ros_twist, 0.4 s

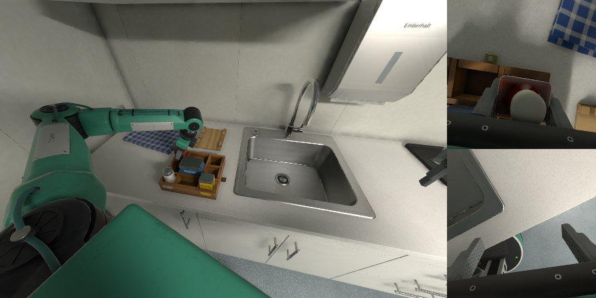R 611 -388 216, 0 0 -100, 0 -100 0, 110. L 471 463 75, -12 40 -91, 95 30 0, 54. Base. Camera 128 41 561, 64 36 -68, 49 -87 0

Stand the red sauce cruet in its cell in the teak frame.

right_twist: {linear: {x: 0.000, y: 0.000, z: 0.000}, angular: {x: 0.00, y: 0.00, z: 0.00}}
right_gripper: {position: 0.110}
left_twist: {linear: {x: -0.001, y: -0.001, z: -0.026}, angular: {x: 0.00, y: 0.00, z: 0.00}}
left_gripper: {position: 0.044}
cmd_vel: {linear: {x: 0.000, y: 0.000}, angular: {z: 0.000}}
